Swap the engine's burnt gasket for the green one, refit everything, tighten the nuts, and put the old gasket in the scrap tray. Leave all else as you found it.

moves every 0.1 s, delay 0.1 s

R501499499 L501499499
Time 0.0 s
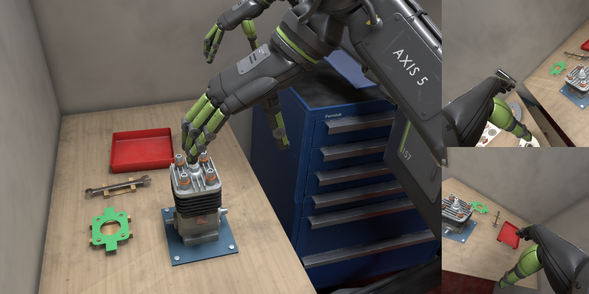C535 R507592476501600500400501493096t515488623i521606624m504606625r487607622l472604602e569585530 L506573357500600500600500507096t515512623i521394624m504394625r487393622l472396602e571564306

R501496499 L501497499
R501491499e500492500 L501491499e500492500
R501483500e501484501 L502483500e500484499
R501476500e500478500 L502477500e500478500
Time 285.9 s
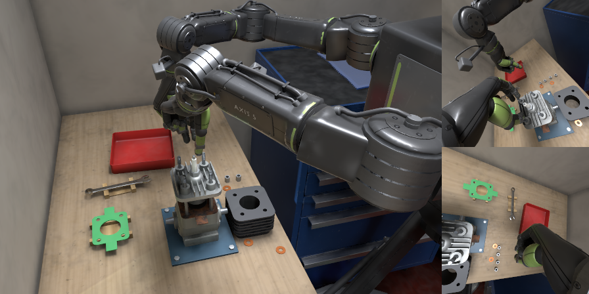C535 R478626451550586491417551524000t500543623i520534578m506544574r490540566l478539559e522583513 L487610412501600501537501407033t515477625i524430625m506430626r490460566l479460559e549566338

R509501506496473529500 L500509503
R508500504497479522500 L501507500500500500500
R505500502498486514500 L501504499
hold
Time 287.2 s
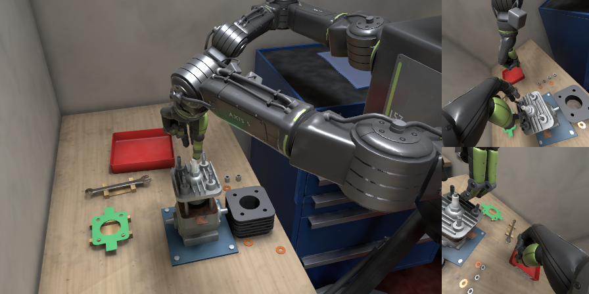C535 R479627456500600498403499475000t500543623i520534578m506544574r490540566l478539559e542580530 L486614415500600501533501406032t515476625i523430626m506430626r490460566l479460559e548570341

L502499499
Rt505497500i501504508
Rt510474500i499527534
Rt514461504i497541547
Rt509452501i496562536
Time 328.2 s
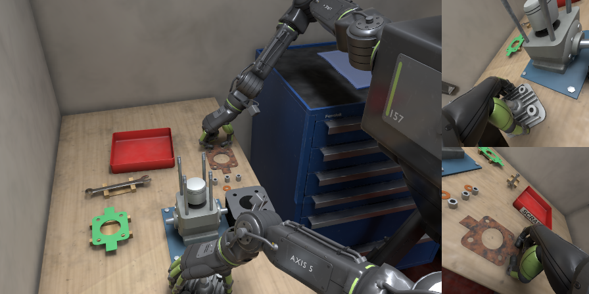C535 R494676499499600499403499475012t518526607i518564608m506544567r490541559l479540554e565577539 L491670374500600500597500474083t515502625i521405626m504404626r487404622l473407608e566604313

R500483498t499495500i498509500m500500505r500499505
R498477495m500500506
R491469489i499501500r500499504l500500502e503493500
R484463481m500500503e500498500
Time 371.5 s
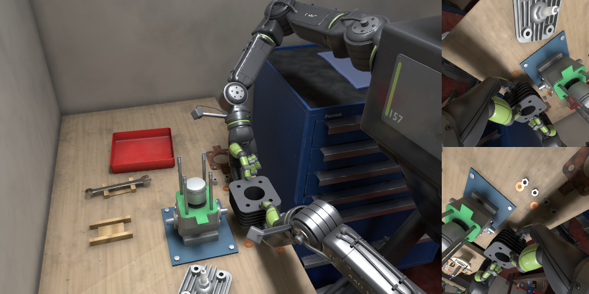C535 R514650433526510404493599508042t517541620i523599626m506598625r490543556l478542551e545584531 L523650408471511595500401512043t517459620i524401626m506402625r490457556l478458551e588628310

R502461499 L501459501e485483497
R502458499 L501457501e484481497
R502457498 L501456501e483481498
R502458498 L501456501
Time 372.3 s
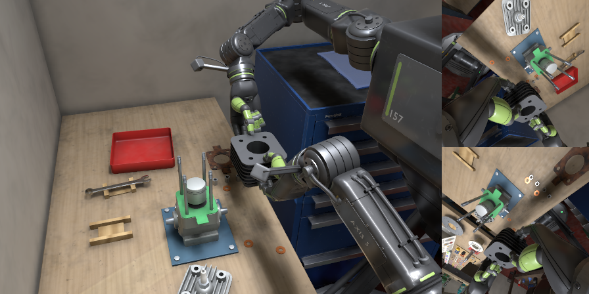C535 R515617433525509404492599507042t517541620i523599626m506598625r490543556l478542551e555577536 L523618408472512595502401513043t517459620i524401626m506402625r490457556l478458551e576614308

R482470495500501500500 L480469497
R474478493 L473476495
R469486492 L469485494500501501500
R468492492t501512495i500486502m500486500 L467491494
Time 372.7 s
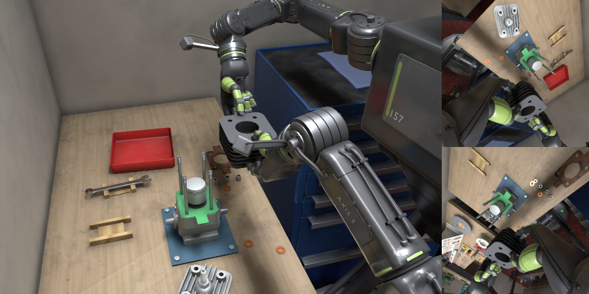C535 R507605432525509403492599507042t516541620i523599626m506598625r490543556l478542551e549578534 L515606407473512596502401513043t517459620i524401626m506402625r490457556l478458551e570607310

R469495492e475503486 L467494494e492495506
R469496492 L469496494e488492511
R470497492 L470496495e488494513
R472498493 L472497495e488493513
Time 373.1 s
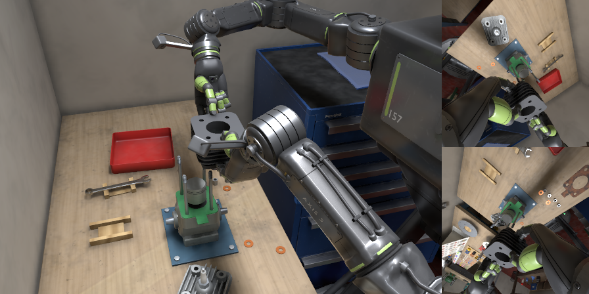C535 R494604429525509404492599507042t516541620i524600626m506599626r490543556l478542551e539579528 L502605404474512596502401513043t516459620i524401626m506402625r490457556l478458551e565603314

R479497494 L479496496
R487496495 L487496497
R495496497 L495495499
hold
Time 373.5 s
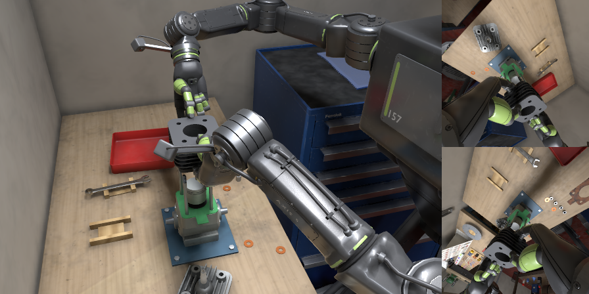C535 R482604427525509404492599507042t516541620i524600626m506599626r490543556l478542551e532580523 L490605402474512596502401513043t517459620i524401626m506402625r490457556l478458551e561602318

hold
hold
R501498498 L501497500501500500500
R501499498 L501499500
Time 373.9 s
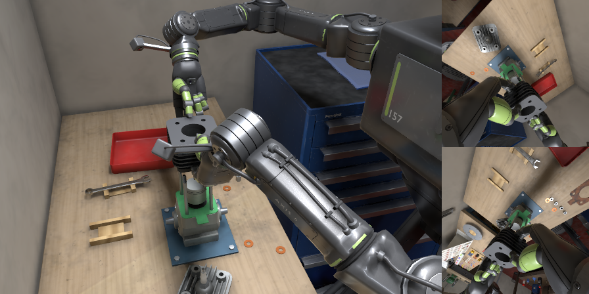C535 R482604427525509403492599507042t516541620i524600626m506599626r490543556l478542551e532580522 L490605402474512596502401513043t516459620i524401626m506402625r490457556l478458551e561601318

R501502497 L501501500
R501503497500500500500 L501502500500499500500
R501504498 L502503500
R501503498 L502503500t502488495i499514502
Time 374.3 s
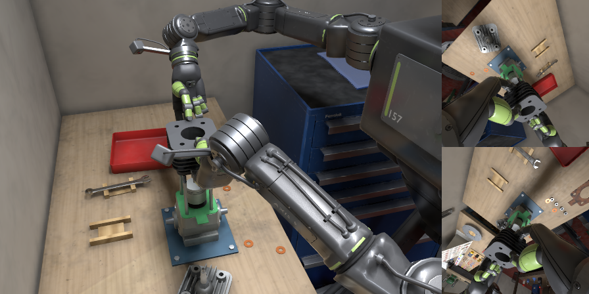C535 R482606427525509403493599507042t516541620i524600626m506599626r490543556l478542551e531581522 L490607402474512596501401513043t516459620i524401626m506402625r490457556l478458551e562602318

R501503498 L501503500
R501502498 L501502500
R502502498 L502501500
R502501498 L502500500
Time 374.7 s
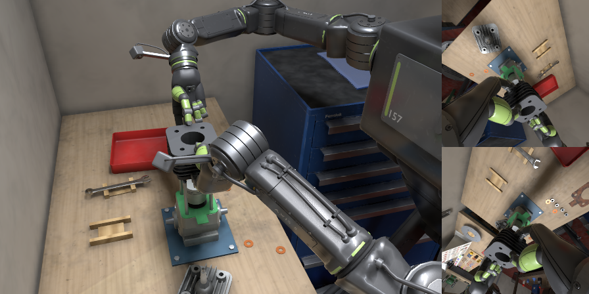C535 R482609427525509403493599507042t516541620i524600626m506599626r490543556l478542551e531582522 L490610402473512596501401513043t517459620i524401626m506402625r490457556l478458551e562604318

R502500498 L502500500
R502499498
L501497501
hold
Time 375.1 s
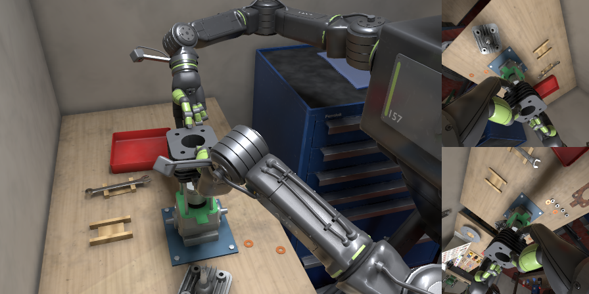C535 R482611427525509403493599507042t516541620i524600626m506599626r490543556l478542551e531582522 L490611402473512596501401513043t517459620i524401626m506402625r490457556l478458551e563605318

hold
hold
R501499498 L502499500
R501503498 L502502500
R502509498t502512495m499485500 L501508500
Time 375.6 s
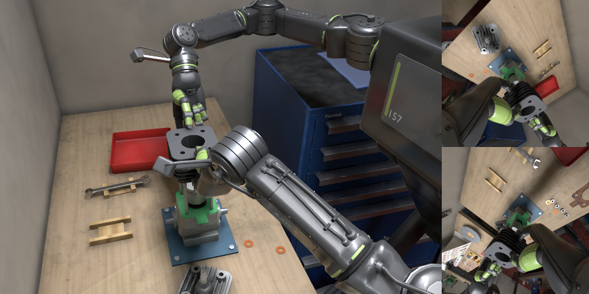C535 R482611427525509403493599507042t516541620i524600626m506599626r490543556l478542551e531582522 L490612402473512596501401513043t517459620i524401626m506402625r490457556l478458551e563605318

R502513498 L501512500
R502515498 L502514500
R501514498 L502513500
R501511499 L501510500
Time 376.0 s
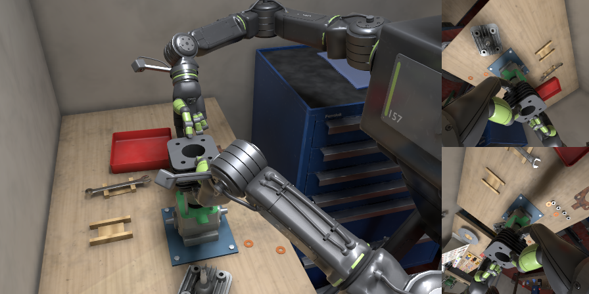C535 R482618427525509403493599507042t517541620i523600626m506598626r490543556l478542551e531584522 L490618402473512596501401513043t517459620i524401626m506402625r490457556l478458551e564609318

R502508499 L501508501
R502505499 L502505501t501487494
R502504498 L502503500
R501502498 L502501500
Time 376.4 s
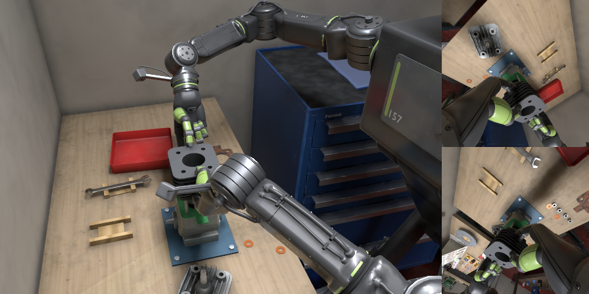C535 R481623427524509403493599507042t517541620i523600626m506598626r490543556l478542551e531585522 L489623402473512596501401512043t517459620i524401626m506402625r490457556l478458551e565611319

L502499500
hold
R502497499
hold
hold
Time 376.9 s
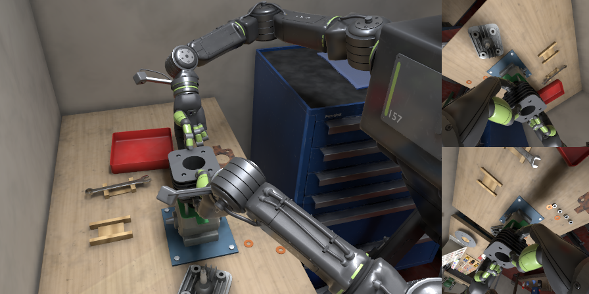C535 R481624427525509403493599507042t517541620i523600626m506598626r490543556l478542551e531585521 L490625402473512596501401512043t517459620i524400626m506402625r490457556l478458551e566612319

R501499499 L502498500
R501501498 L502501500
R502505498 L502505500
R502508499 L501508500
R502510499 L501510500
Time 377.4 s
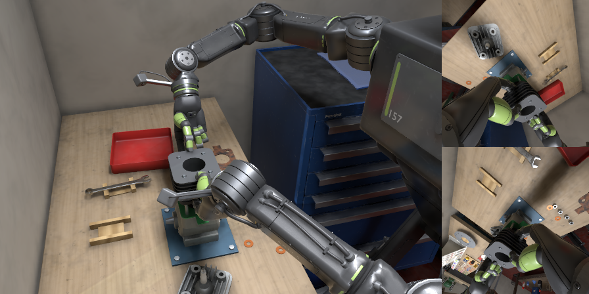C535 R481626426524509403492599507042t517541620i523600626m506598626r490543556l478542551e531586521 L490627402473512596501401512043t517459620i524400626m506402625r490457556l478458551e566613319

R502510499 L502510500
R502509499 L502509500
R502507498 L502507500
R502505498 L502505500
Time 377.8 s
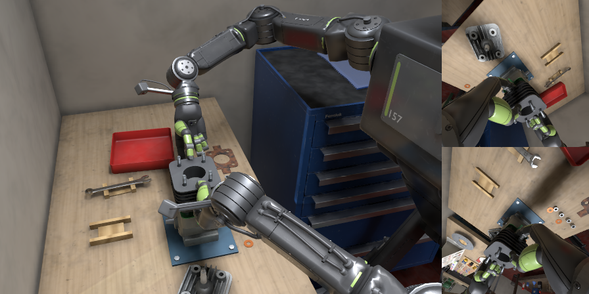C535 R481632427524509403492599507042t517541620i523600626m506598626r490543556l478542551e531587521 L489632402473512596501401512043t517459620i524400626m506402625r490457556l478458551e567616320

R502503499 L502503500
R502502499 L502502500
R502501499 L502501500
R502500499t501513494i499484502 L502500500
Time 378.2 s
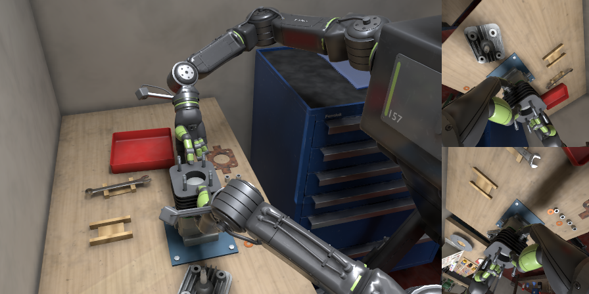C535 R481635427524509403492599507042t517541620i523600626m506598626r490543556l478542551e530588520 L489635402473512596501401512043t517459620i524400626m506402625r490457556l478458551e568617320

R502500498
hold
L501499501501500500500
hold
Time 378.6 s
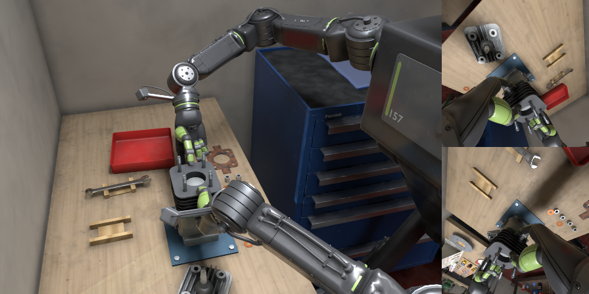C535 R481635427524509403492599507042t517541620i523599626m505597626r490543556l478542551e530588520 L490635402473512596502401512043t517459620i524401626m506402625r490457556l478458551e568617320

Ri500486502m501487499
R502500498t501511496i500490502m501491500 L502501501t500490496i499511502m500512500
Rt500504499i500497501m500497500 L502500501500500500500t500497499i500504501m500504500
R502499498501500499500t500499500i500501500m500501500 L501499501499500499500t500501500i500499500m500499500
R502498498503500499500t500497500i500503500m500503500 L500498501499501498500t500503500i500497500m500496500
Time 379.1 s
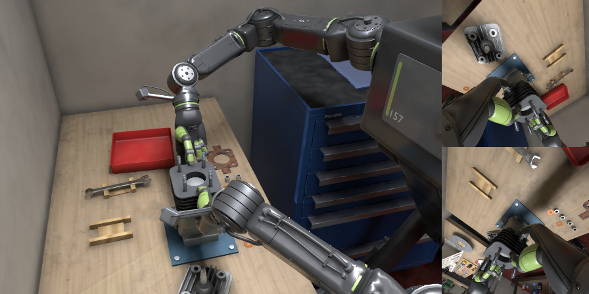C535 R481635426524509403492599508043t517540620i523600626m506598626r490543556l478542551e530588520 L489635402473512596501401513044t517460620i523400626m506402626r490457556l478458551e568617320

R502498498503500499500t500494501i500504500m500505500 L500498500499501497500t500505501i500496499m500495500
R502497498503500499500t499465504i500503499m500507499r500498503l501498503e496496497 L501498499498500497500t499535505m500493500r500502503l501502502
R502497499503500499500t499458505i501502499m500507499r500497504l500499503 L501498498497500498500t499542505i500499500m500494500r500501503l501503503
R501497502504501499500t499463502i501502499m500507498r500498506l500499504 L502498494497500498500t499541502i500499500m500494500r500502507l500501504
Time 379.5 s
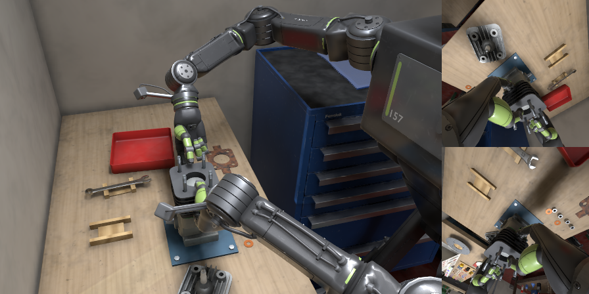C535 R481634426524514404494599513067t516522624i523605625m506603626r490542558l478541552e529587519 L489635402474515595497401515067t516477625i524394624m506396626r490458558l479459552e566615321

R500497505504501499500t500476498m501506499r500499503l500499502 L504497489496501498500t499524498m500495499r500500504l500501503
R498497511505500500500r500500502l501498504 L505496483494503498500t499511497m500500499r500501503e498487492
R497496517506498502500t500493498m500499500r500500502l501499504 L506497476491507499500t500505498m500502499r500500502l500500502
R497497526510491505500i500503499m500497500 L507497467485517500500t500503499m500502500r500500502
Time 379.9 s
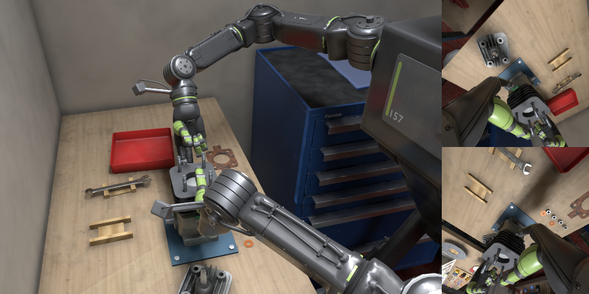C535 R480634429524520405494598519096t515490624i524603625m507610625r490540562l478539557e529586519 L490634397478524595495403523096t515510624i524394624m506392625r490459562l478461556e565611319

R498497534515482508500r500500502 L507496461480528501500r500500502l501500502
R498498541519474511500r500500502 L506495460477535502500r500500502l501500502
R500499543522468513500r500500502 L506497464476538504500m500501500
R507502532521466516500r500500502 L503500476476539508500i500501500r500501501l500500502
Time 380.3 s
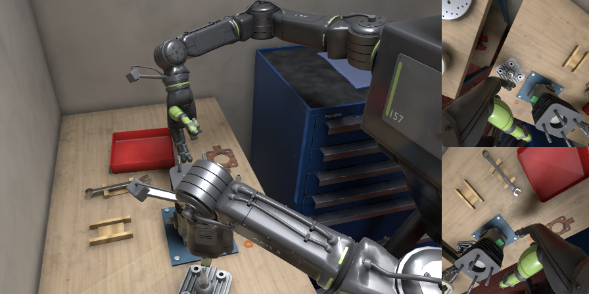C535 R480634446546546424472589537096t515488623i524604625m506607625r490540565l478539559e528584519 L494634380517552584514414550096t515512623i524394624m506393625r490459565l479461558e560599319

R514506517519466519500 L500504489478539512500
R521510504517465522500e503495503 L498506498479538515500e489482514
R525512495514465523500e505495505 L497507502481538517500
R526513491510466525500 L498508504485538520500
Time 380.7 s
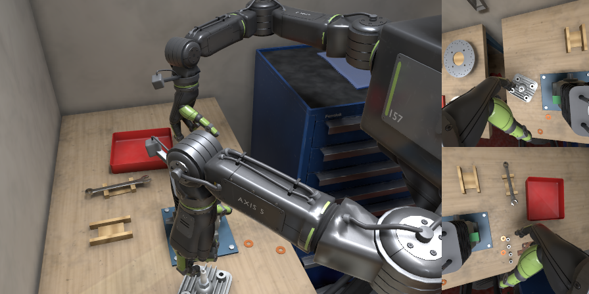C535 R486640454554578469429562532096t515488623i524604625m506607625r490540566l479539559e529581520 L494638374543580543560440553096t515512623i524395624m506394625r490460566l478461560e555590324

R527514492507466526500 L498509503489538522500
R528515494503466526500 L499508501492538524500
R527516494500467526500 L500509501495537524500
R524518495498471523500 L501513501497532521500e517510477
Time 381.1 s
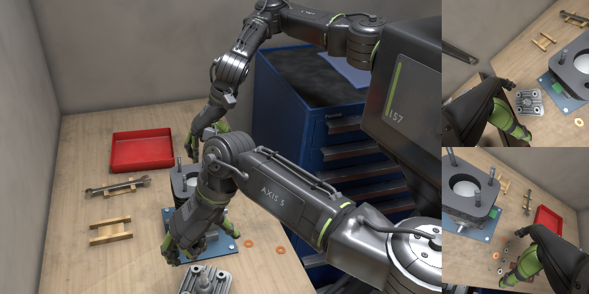C535 R497648453526596498404526492096t515488623i524604625m506607625r490540566l479539559e536582525 L492642374526596507596474513096t515512623i524395624m506394625r490460566l478461560e557589320

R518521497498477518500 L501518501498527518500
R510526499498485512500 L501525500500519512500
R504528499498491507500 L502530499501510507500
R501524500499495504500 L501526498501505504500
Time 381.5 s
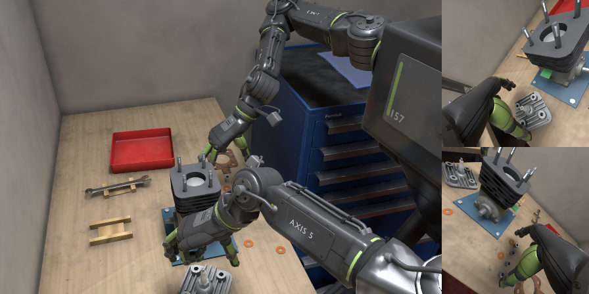C535 R502659452503600500408503462096t515488623i524604625m506607625r490540566l479539559e544582531 L492652374504600499598496478096t515512623i524395624m506394625r490460566l478461560e564595312

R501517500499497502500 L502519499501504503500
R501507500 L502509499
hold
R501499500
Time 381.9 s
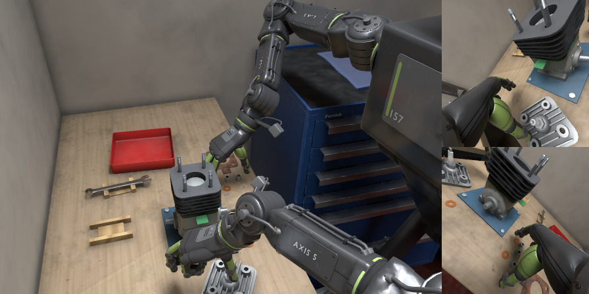C535 R502665452500600499409500458096t515488623i524604625m506607625r490540566l479539559e543584530 L492659374500600500597500474096t515512623i524395624m506394625r490460566l478461560e567601311

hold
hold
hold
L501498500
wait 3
